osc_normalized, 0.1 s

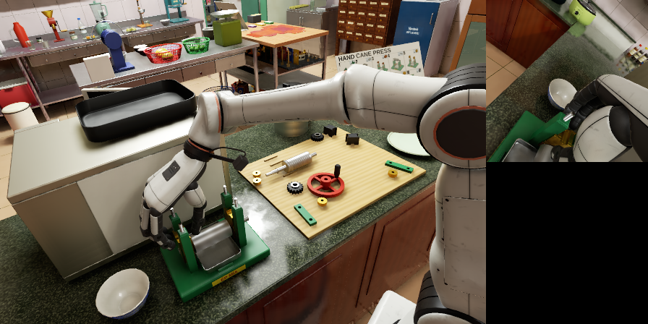R 571 186 122, 2 1 -100, 30 95 2, 42, tips 21 35 176, 30 98 178, 6 99 178, -18 100 173, -39 102 155. Base. Camera 124 412 626, 58 -59 -56, -75 -66 -9

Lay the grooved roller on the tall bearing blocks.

[0.000, -0.001, 0.138, 0.000, 0.000, 0.000, 0.19, 0.000, 0.000, 0.000, 0.000, 0.000, 0.000, 0.000, 0.000, 0.000, 0.000, 0.000, 0.000, 0.000, 0.000, 0.000, 0.000, 0.000, 0.000]
